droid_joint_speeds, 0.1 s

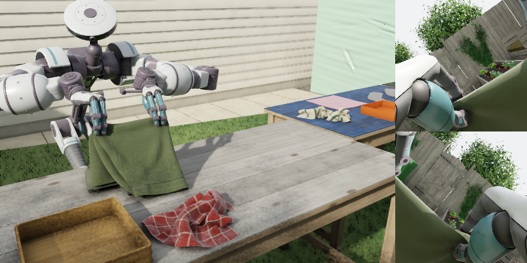R joints 113 68 -74 129 20 -71 70, 778 -296 1007, 57 -15 -80, 81 -3 58, 2, tips 19 46 153, 26 69 155, 4 67 155. L joints 117 29 -80 111 18 -68 71, 834 -103 1004, 57 -16 -81, -76 28 -59, 1, tips 23 -49 152, 30 -71 154, 6 -69 154. Torso joints 300. Base. Camera 1826 -777 1383, -71 62 -33, 66 75 -2

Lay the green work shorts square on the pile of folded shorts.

[-0.23, 0.05, -0.05, 0.09, -0.53, 0.08, 0.26, 1.00, 0.000, 0.000, 0.000, 0.000, 0.000, 0.000, 0.000, 0.000, 0.000, -0.20, 0.04, -0.02, 0.09, -0.50, 0.07, 0.19, 1.00, 0.000, 0.000, 0.000, 0.000, 0.000, 0.000, 0.000, 0.000, 0.000, 0.000, 0.000, 0.000, 0.00]
